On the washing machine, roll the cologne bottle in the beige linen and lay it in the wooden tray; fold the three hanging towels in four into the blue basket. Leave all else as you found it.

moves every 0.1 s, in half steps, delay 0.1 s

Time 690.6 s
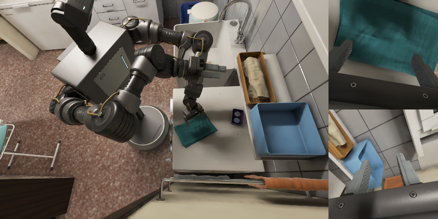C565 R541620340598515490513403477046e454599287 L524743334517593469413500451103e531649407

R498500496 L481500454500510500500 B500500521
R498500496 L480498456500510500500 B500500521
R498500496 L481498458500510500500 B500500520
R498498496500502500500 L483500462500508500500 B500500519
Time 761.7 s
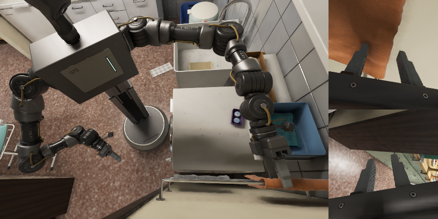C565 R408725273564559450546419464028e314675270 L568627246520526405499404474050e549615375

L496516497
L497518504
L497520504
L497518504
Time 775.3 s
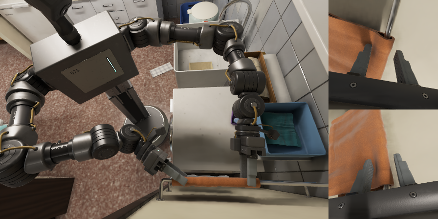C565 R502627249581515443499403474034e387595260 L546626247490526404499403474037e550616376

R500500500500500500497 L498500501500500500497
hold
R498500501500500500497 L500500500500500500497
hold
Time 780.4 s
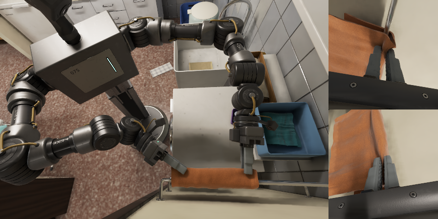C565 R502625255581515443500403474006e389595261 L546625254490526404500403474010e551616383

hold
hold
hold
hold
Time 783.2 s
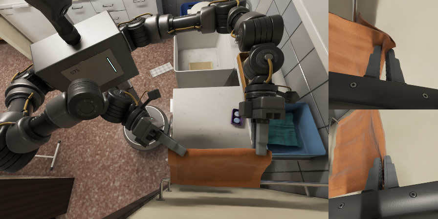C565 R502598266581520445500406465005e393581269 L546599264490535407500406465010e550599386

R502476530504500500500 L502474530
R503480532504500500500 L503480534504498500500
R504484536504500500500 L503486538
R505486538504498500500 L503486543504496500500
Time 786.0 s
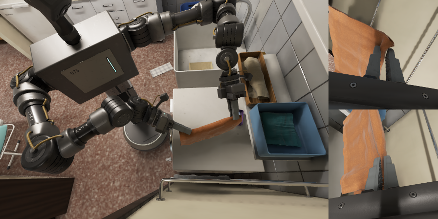C565 R509643290588537469516417446005e401607266 L551644301515556418516417446010e552614418

R514582493506494504500e497546495 L510580506507492501500
R512580492506494504500 L509580505505492502500
R510578493506496504500 L509578505505492502500
R511574495504496504500 L509576505505494502500e502514495
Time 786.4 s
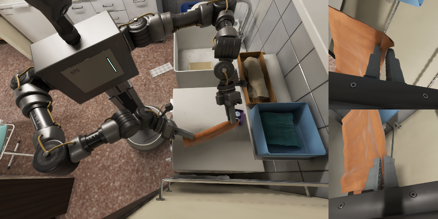C565 R512659289588540474520420444005e401616265 L554659303518560422520420444010e552618418

R509576496504496504500 L508574503505494502500
R509578496506496504500 L508578503505496502500
R508582494506496504500e504546507 L507582501505496502500
R510584493506498504500e508544512 L506586499508496503500
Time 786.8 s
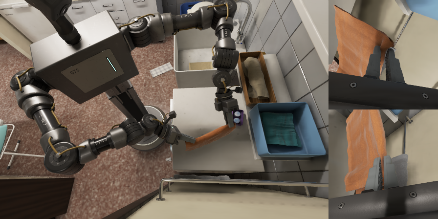C565 R514674288587543478524422442005e401626265 L555674303521563425524422442010e552621417

R510586493506498504500e506546513 L506586499508494503500
R508586494507498505500e511550517 L507586501508494503500
R508580494507498505500e508544516 L507580501505496502500
R506576495507498505500 L504576500506496504500
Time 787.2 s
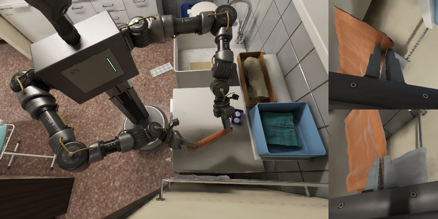C565 R516690286586546481527426439005e403635268 L557691303522567429527426439010e553626413

R506566495504498504500 L504566500
R504554496504498503500 L504554498505498502500
R503540496 L503540501
R501528497503500501500 L500526500503498501500
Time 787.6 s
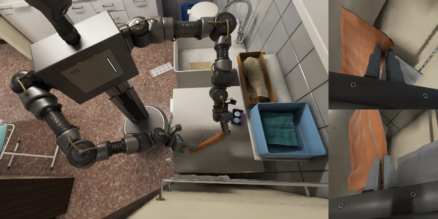C565 R518703285585550484530428437005e404643271 L558704303522570431529428437010e552631409

R499512498501500502500
L500504500
R498500501
hold
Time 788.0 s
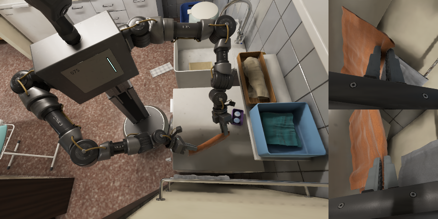C565 R518707285585550484530429436005e405645272 L558708303522570433530429436010e552632407

hold
hold
hold
R500500500
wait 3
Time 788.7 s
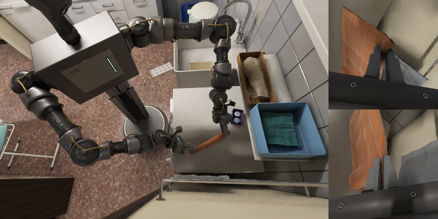C565 R518707285585550484530429436005e405645272 L558708303522570433530429436010e552632407

hold
hold
R498508501 L497506504
R497516504503500501500 L496516506502500499500
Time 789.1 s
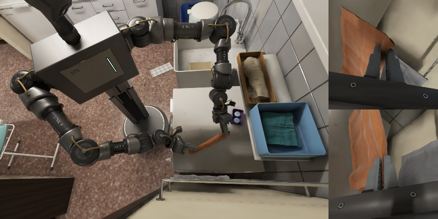C565 R518707285585550484530429436005e405645272 L558708303522570432530429436010e552632407

R494528510 L494528510503500501500
R493536512504502503500e504518512 L493536512504500503500e499506494
R491542518e504520513 L492542515504500503500
R492540520504502503500 L491540518503500501500
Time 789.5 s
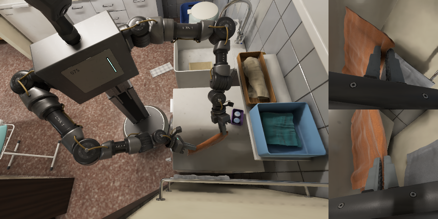C565 R517713287584552485531431435005e405648274 L557714305521572434531431435010e552634407

R488536521504500503500 L489536523504500500500
R487532524504500503500 L486530527
R484528530504500503500 L485528532504500503500
R482526536 L484526535
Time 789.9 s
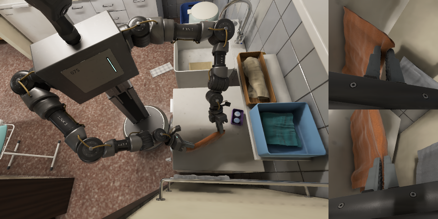C565 R515720291583553485531432433005e405652276 L555721309521573435531432433010e552636407

R481526538504502503500 L483526537504500503500
R482530536 L482528536
R484530535504500503500e501516511 L482532536504500500500
R483534533504500503500 L484534535504500500500
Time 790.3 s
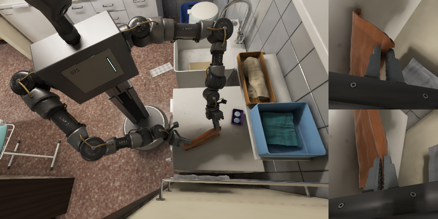C565 R512725298583555486532434432005e404657278 L552726316520575437532434432010e551637411

R485534532504500504500 L485536532505500502500
R485538532504500504500 L486536531504500503500
R485538532504500504500 L485538532504500503500
R485538532505500502500 L485538532504500503500
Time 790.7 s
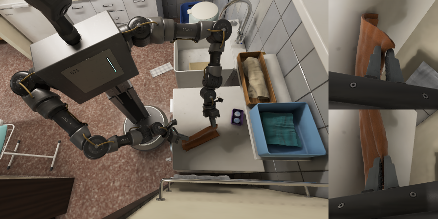C565 R509732304581557487533437430005e404661280 L549733322519577439533437430009e551639413

R485536532505500502500 L483538533505500502500
R483536533505500502500e487540520 L485536532505500502500
R483536533504502504500e488540521 L483534533505500502500
R481536534504502504500 L484534535506500504500
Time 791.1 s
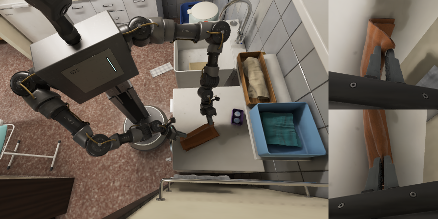C565 R506739311580559489534440428005e403667284 L546740329518579442534439428009e550642415

R482534536504502504500 L481534538
R483532537504500503500 L483534537505500502500e497508504
R482532536505500502500 L483532537505500502500e498506501
R483528533505500502500 L485526532505500502500
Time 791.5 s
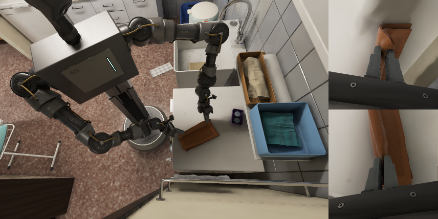C565 R503746318579561490535442426005e402673288 L543747336517582445535443426009e549644416

R486524529505500502500e491526518 L486522529504500503500
R487520529504500503500e485530519 L486520529504500503500
R486518527504500503500 L487518529504500503500
R486516525504500503500 L487516524504500500500
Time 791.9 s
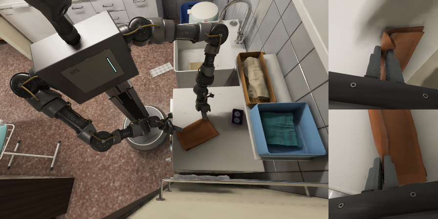C565 R500750323578562492536445424005e400678291 L540751342515583447536445424009e549645417

R489512519 L489512519503500501500
R494508514503500501500 L493508512503500501500
R496504506 L497504508
hold
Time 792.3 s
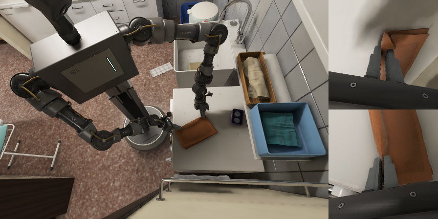C565 R498753327577563493536447424005e399680293 L538753345515584448536447423009e548646418

hold
hold
R497500504500500500490 L499500503500500500495
R496500506 L496500506500500500495
R495500512 L495500512500500500495
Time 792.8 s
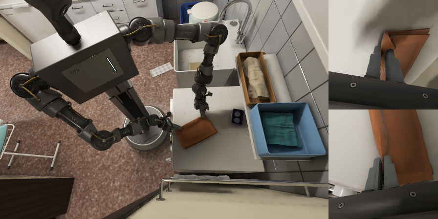C565 R498753327577563493536447424004e399681293 L538754346515584449536447423009e548646418

R494500514501500502510 L493500512500500500504
R493502512501500502508 L493500512
R494500510500500500520 L495500512500500500511
R495500509 L494500510
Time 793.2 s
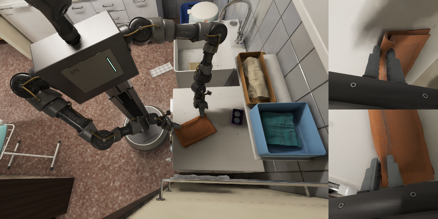C565 R497753330577563493536447424014e398681294 L537754348515584449536447423019e548646419

R495500512 L494500510
R494500514 L495500512
R492500515 L494500514
R491500518 L491500518
